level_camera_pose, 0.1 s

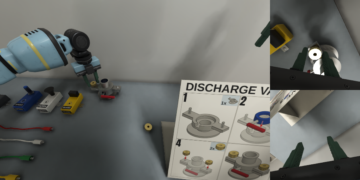R 388 105 295, 0 100 0, -87 0 49, 60. L -218 344 424, 1 100 1, 78 -2 62, 37. Base. Camera 421, 0 69 73, 100 0 0
R597526324500600500413500549060 L445586356501600501578498562037 B500500500

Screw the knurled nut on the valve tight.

L445586356502600501552498585037
